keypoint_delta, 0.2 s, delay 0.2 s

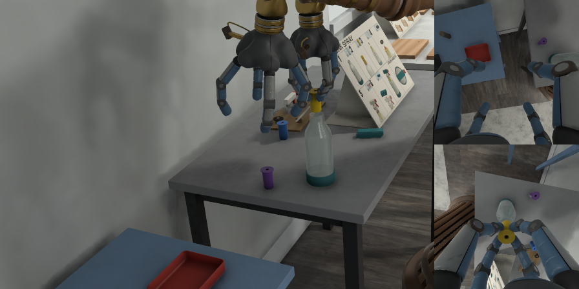R 186 549 1476, -1 100 2, -41 -2 91, 24, tips 0 -22 178, 21 0 178, 0 22 178, -22 0 179. L 35 473 1216, -18 98 11, -4 -12 99, 128, tips 0 74 179, 74 0 179, 0 -74 179, -73 0 179. Base. Camera 809, -5 41 91, 99 13 0

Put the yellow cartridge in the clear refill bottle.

R501537500493500513506501485t500504498i490501496m500491495r509500495 L500500500500500505500501496t500499500i501500500m500499500r499500500 B500500500
